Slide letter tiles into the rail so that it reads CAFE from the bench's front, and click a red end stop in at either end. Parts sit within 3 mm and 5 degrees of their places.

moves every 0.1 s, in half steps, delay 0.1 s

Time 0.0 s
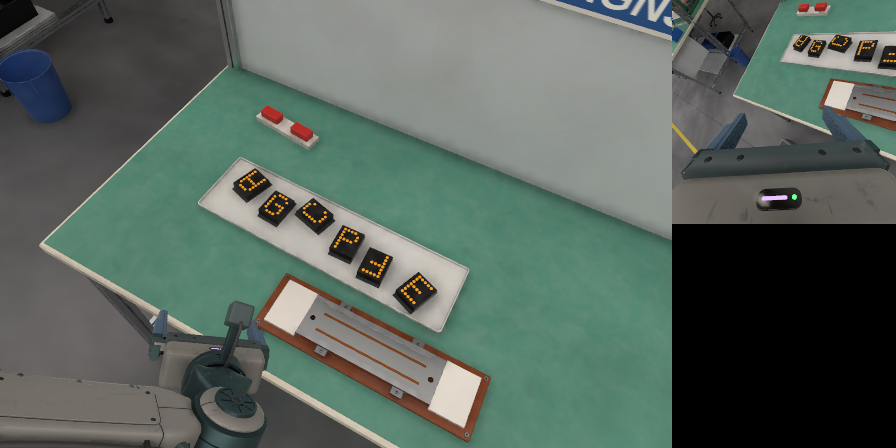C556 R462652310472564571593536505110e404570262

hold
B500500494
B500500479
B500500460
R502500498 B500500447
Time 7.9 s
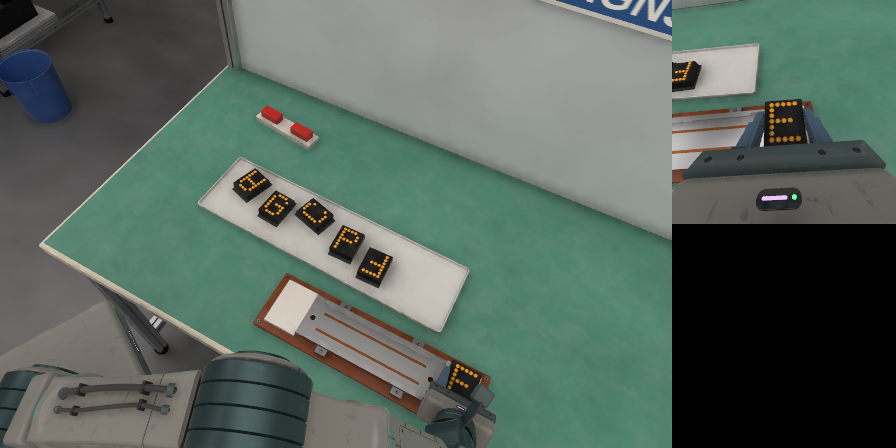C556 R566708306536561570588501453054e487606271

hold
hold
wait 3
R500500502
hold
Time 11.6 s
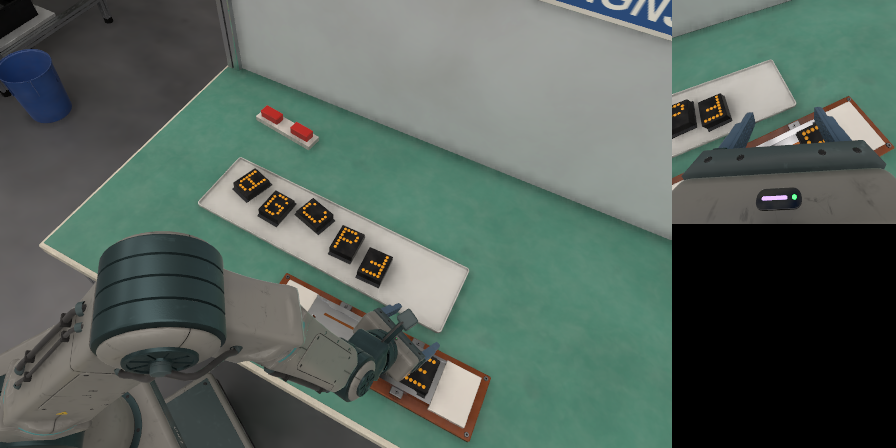C556 R545700329561562549563500422086e469588289

R493494526500526500500
R491496528500524500500e467496571
R489500526498524500505e456502600
R491500524498520500500e445512622
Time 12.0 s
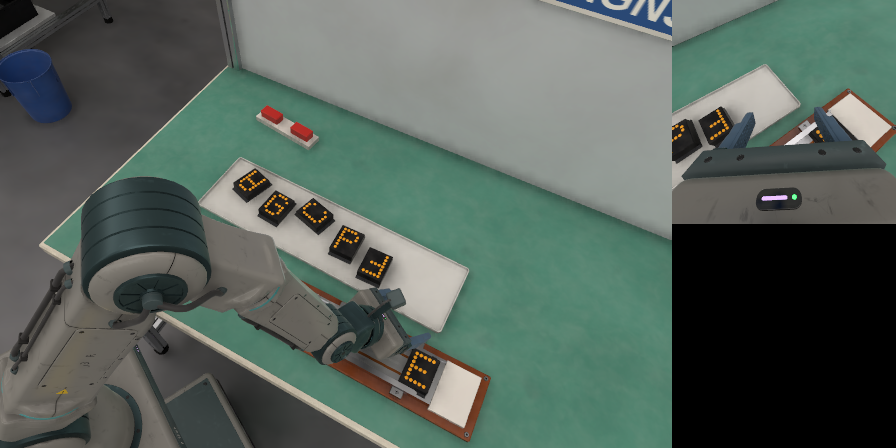C556 R543699334569562538548500412088e464586301

R493498522500518500500e437522628
R495496520500518498500e433530621
R495496520500518498500e434536612
R495496520500518498500e434540600
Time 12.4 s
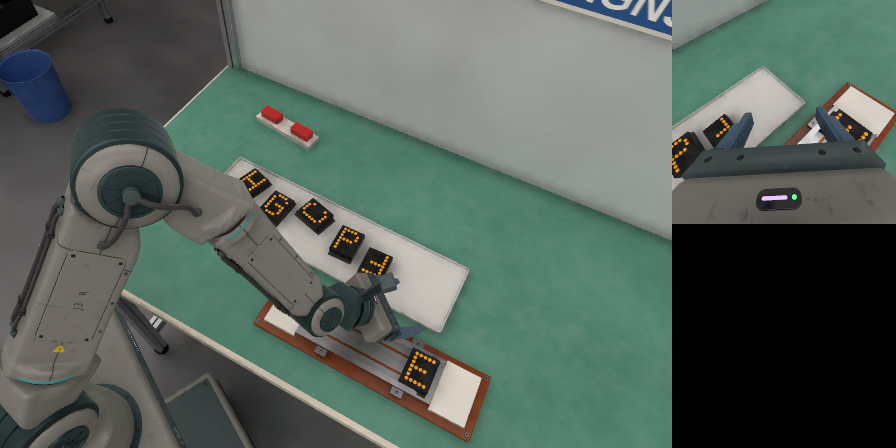C556 R542700338573562528536500407091e452590325

R495498520498518498500e435542588
R493500520498518498500e435544580
R487504532500528498500e412568597
R480508547500542498500e388590606
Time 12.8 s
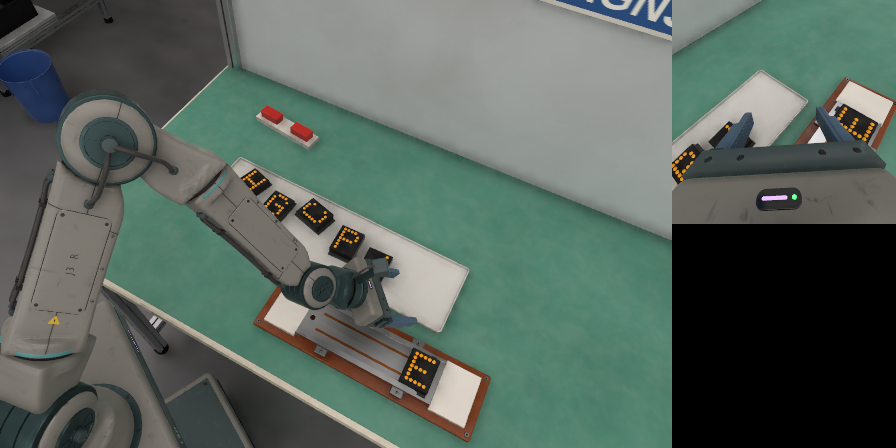C556 R540699342576562518524500403091e439598344

R473512565500554498500e386594592
R471516569500562498500
R469522569500562498500
R467526569500556500500
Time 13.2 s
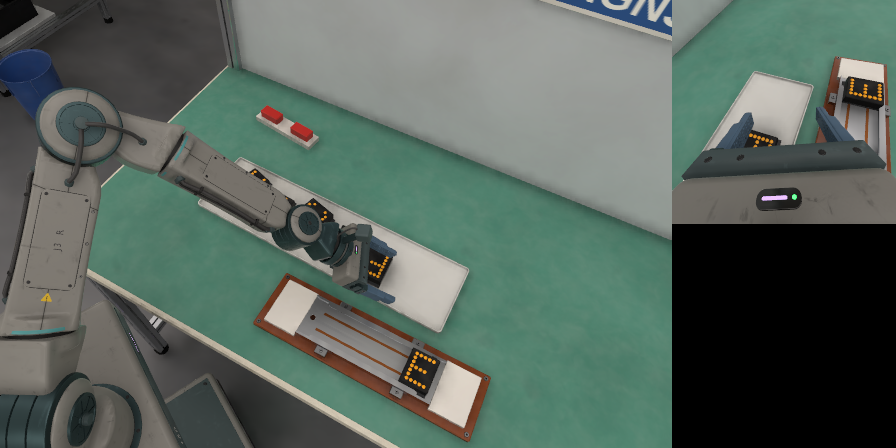C556 R535702355578562488485500401091e419614361

R470528561500544500500
R476528549500530500500e516524511
R482526539498518500500e518516507
R489518526e514510505
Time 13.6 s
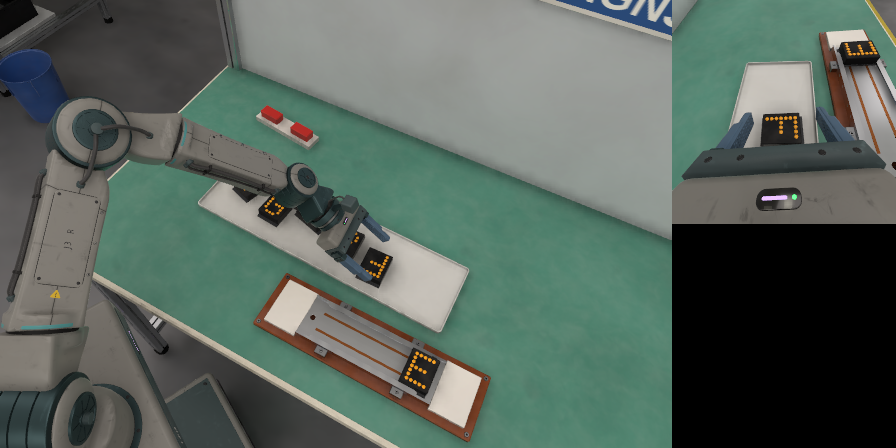C556 R530708367572562467458500409091e417622366

R493512514500502500500e506504502
R498506504
hold
hold
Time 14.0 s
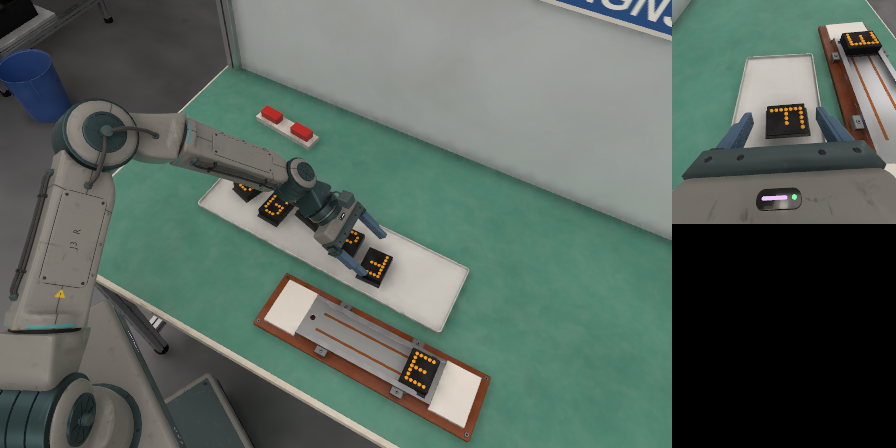C556 R529710370571561465456500410091e419624366

hold
R510516492502500502497
R519534487e532508499
R521542487502500502500e538510499
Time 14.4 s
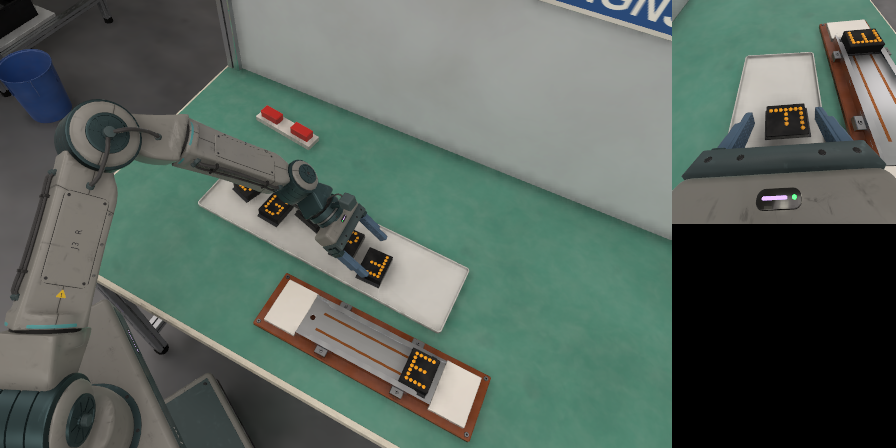C556 R530712369571562466456500410088e420624366

R512534492502500500489e530508499
R504520496e518504499
R500510498500500500479e510498496
R500502500e504498498
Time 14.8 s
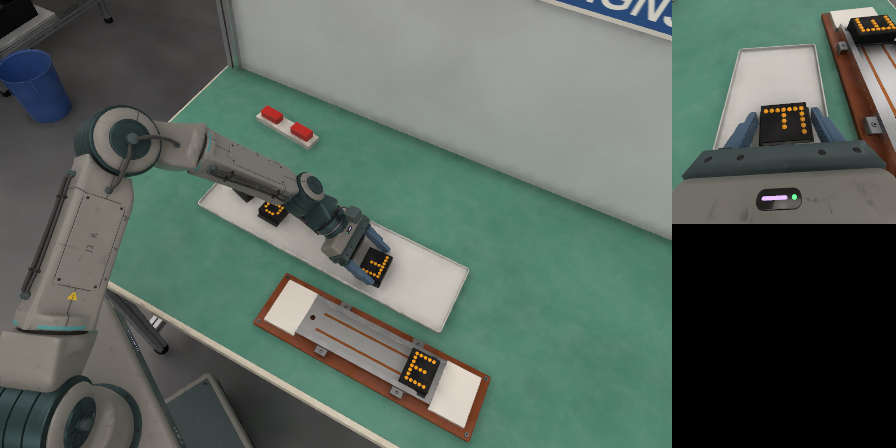C556 R532718367571562466456501410067e426626366

hold
hold
R500500500
R500492500
R500480500500498502500e506476488
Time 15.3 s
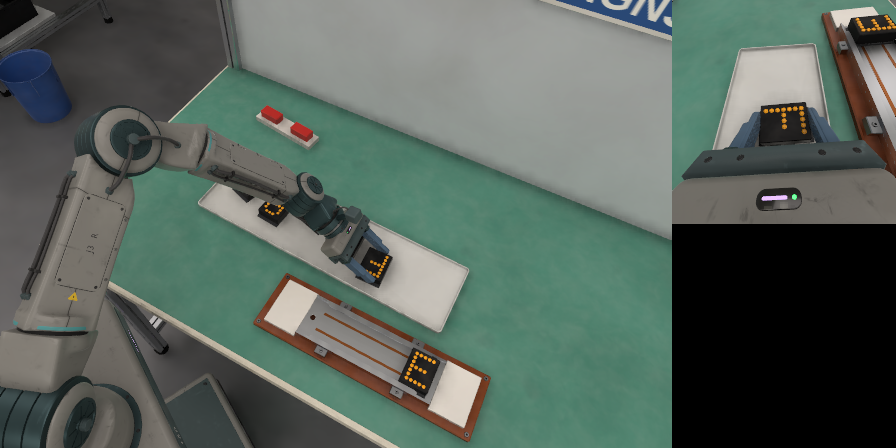C556 R532718367571562466456501410066e426625366

R500464498500492500500e505458480
R502456500500484500500e497450476
R500460502500468500500e479456481
R500470506500454500500e452476494
